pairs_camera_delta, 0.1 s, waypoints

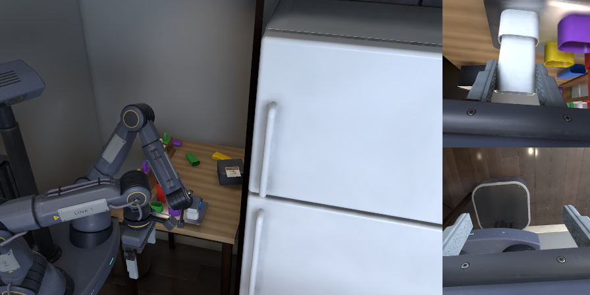R -205 283 996, -3 84 54, -21 52 -83, 110. L -119 226 1537, 14 22 96, -97 -14 17, 45. Base. Camera 1114, 3 -84 -54

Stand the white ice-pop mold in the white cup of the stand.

R: position x=+0 y=+0 z=+0 | L: position x=+0 y=+5 z=+3 rotation rx=-0.1 ry=+0.4 rz=+0.2 grip=-4 | base forward=+0 left=+0 turn_left=+0.0
